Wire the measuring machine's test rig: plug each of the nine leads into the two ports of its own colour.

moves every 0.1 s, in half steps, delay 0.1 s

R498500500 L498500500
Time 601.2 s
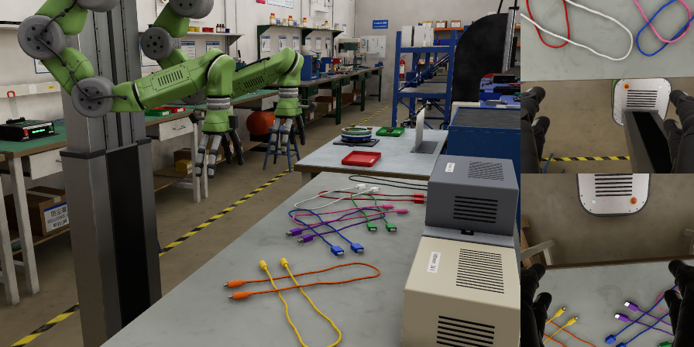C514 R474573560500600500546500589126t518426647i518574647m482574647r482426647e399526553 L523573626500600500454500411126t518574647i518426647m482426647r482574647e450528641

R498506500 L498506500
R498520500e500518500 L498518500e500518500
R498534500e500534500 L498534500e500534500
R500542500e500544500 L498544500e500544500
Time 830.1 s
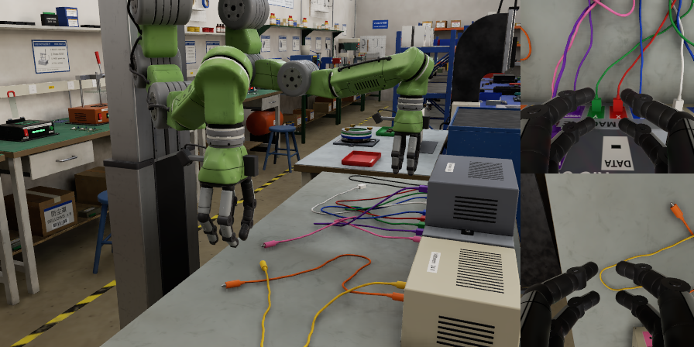C514 R485572435500600500542500591018t518483647i518517647m482517647r482483647e454526504 L592574550498600500543501590026t518521646i518479646m482479646r482521646e526519588

B501447500
B501453500
B500462500
L501500506 B500472500
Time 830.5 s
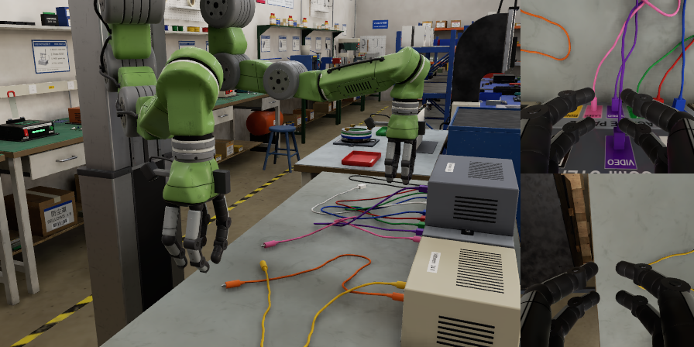C514 R476572415500600500542500591018t518483647i518517647m482517647r482483647e445526484 L583573530498600500543501590026t518521646i518479646m482479646r482521646e517519568

B500484500
hold
hold
hold
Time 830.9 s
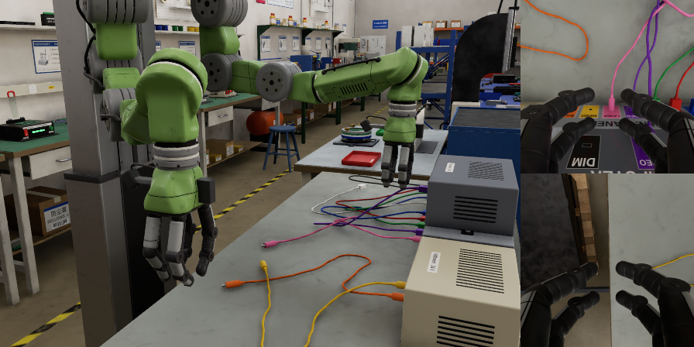C514 R473572407500600500542500591018t518483647i518517647m482517647r482483647e442526477 L579573522498600500543501590026t518521646i518479646m482479646r482521646e514519561

hold
hold
hold
hold
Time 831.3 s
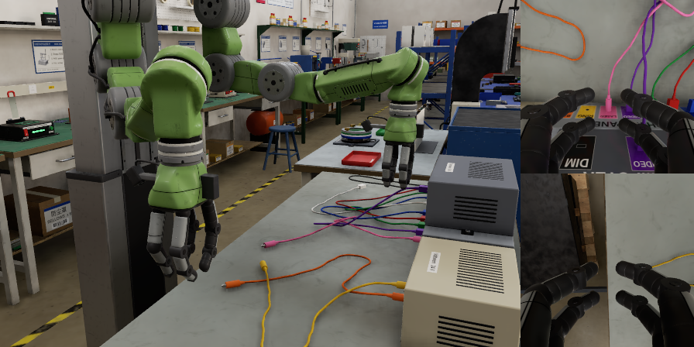C514 R474572409500600500541501591018t518483647i518517647m482517647r482483647e442526477 L580574524497600500543501590026t518521646i518479646m482479646r482521646e514519561

hold
hold
hold
L477500498500490500500t500499500i500502500m500503500r500498500
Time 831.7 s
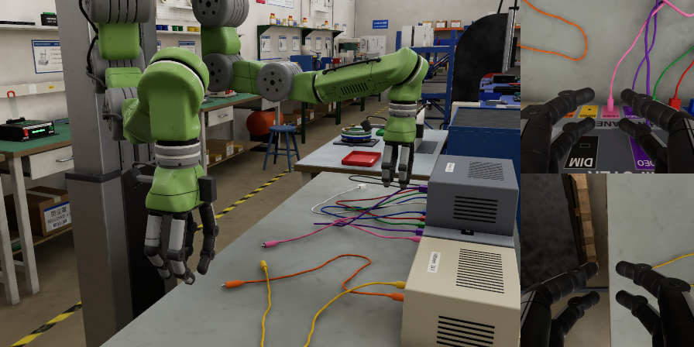C514 R473572408500600500542500591018t518483647i518517647m482517647r482483647e442526477 L579574523498600500543501590026t518521646i518479646m482479646r482521646e514519561

L448498489500480500500t500495499i500508498m500508498r500492498
L423498481500472500500t500499500i500502500m500502500r500498500
L410498478500466500500i500499501m500498501r500501501
L405500476500462500500t500502501m500496501r500504501
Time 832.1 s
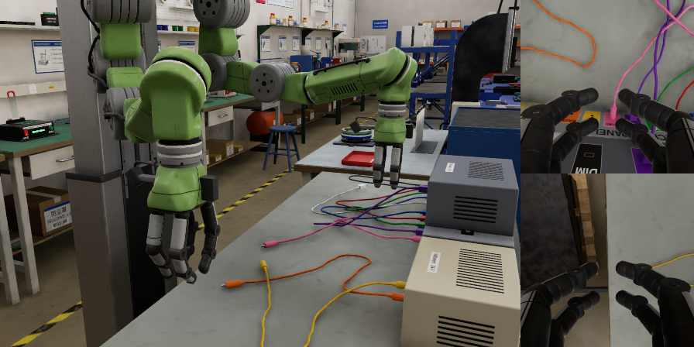C514 R474572408500600500541500591018t518483647i518517647m482517647r482483647e442526477 L571574521498600500532501595019t518518646i518483645m482484646r482517645e507519562

Re502498499 L405500476500460500500e444514517
Re502496499 L406500478500460500500e449524517
L406500478501462502500
L405500476499462503500
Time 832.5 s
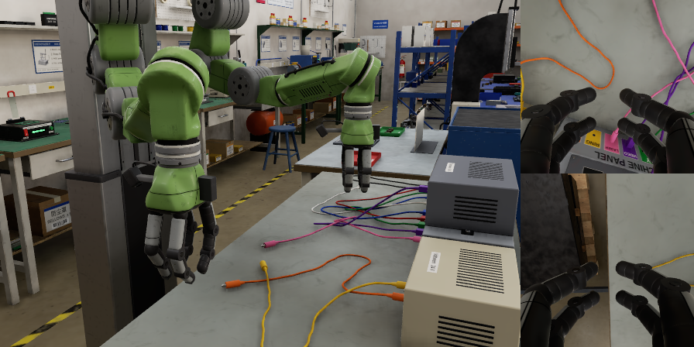C514 R473572408500600500541500591018t518483647i518517647m482517647r482483647e442526477 L552574516500600499504501600024t518520647i518480647m482480647r482520646e494522566

L405500476499462503500
L405500476501462502500
L403500477501462502500
L405500476500462500500
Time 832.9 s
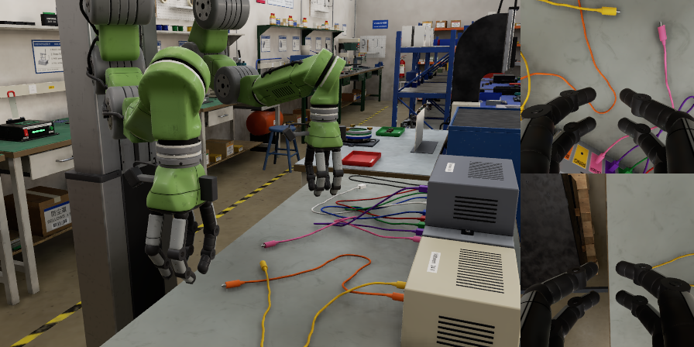C514 R473572408500600500541500591018t518483647i518517647m482517647r482483647e442526477 L532574510500600500478500597024t518520647i518480647m482480647r482520646e485521571

L405500476498460501500
L405500476499460503500
L408500477501462502500
L424500483501470502500
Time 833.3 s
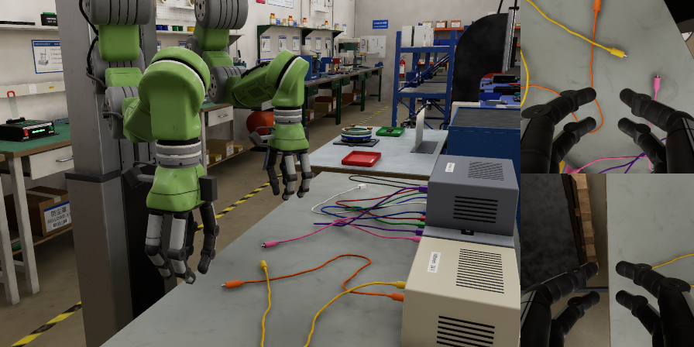C514 R473572408500600500541500591018t518483647i518517647m482517647r482483647e442526477 L513574505500600500452501588024t518520647i518480647m482480647r482521646e480521574

L443500487499472503500
L469500495499450503500
L488500499498422501500
L499498503500406500500
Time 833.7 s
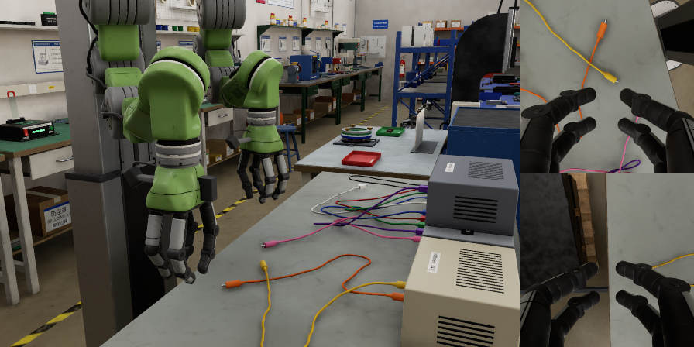C514 R473572408500600500541500591018t518483647i518517647m482517647r482483647e442526477 L501574502500600500430500572024t518520647i518480647m482480647r482521646e479522575

L499498503500402500500
L499500503500402500500
L499504503498408501500
L499528503498440501500
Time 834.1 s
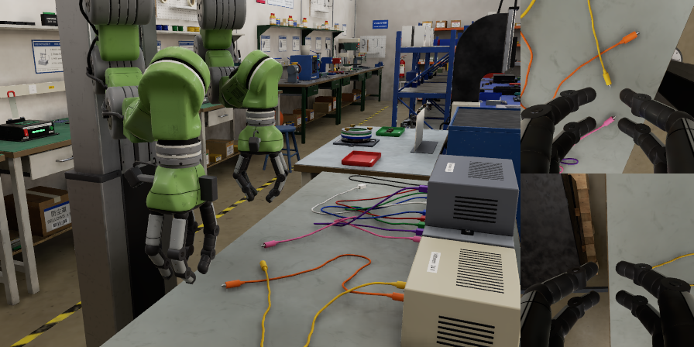C514 R473572408500600500541500591018t518483647i518517647m482517647r482483647e442526477 L501574502500600500401500511024t518520647i518480647m482480647r482521646e479522575

L499558503
L499584503
L498594501
L498584501
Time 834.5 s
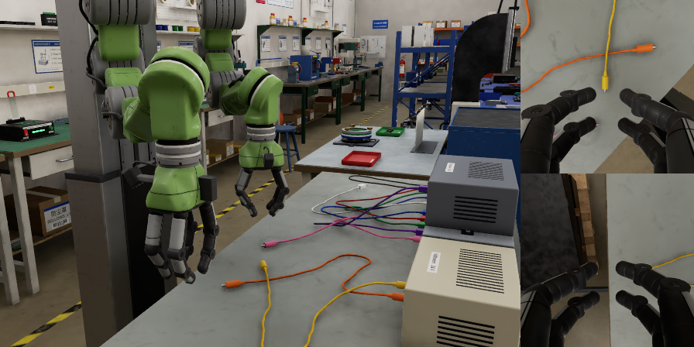C514 R473572408500600500541500591018t518483647i518517647m482517647r482483647e442526477 L501584502500600500401500484024t518520647i518480647m482480647r482521646e478526575

L499566503
L499536503
L499514503
hold
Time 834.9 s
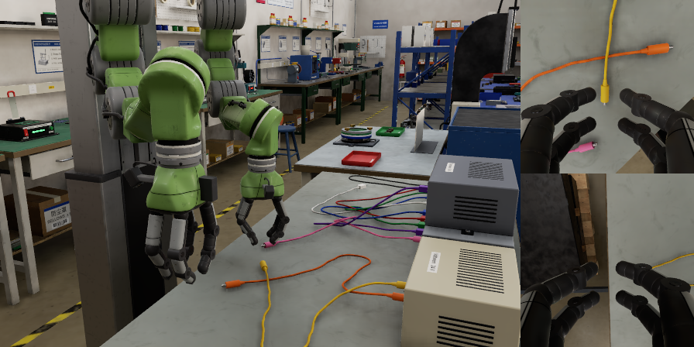C514 R473572408500600500541500591018t518483647i518517647m482517647r482483647e442526477 L501598502500600500401500485024t518520647i518480647m482480647r482521646e478531575

L499498503500500500500
hold
hold
L502518495
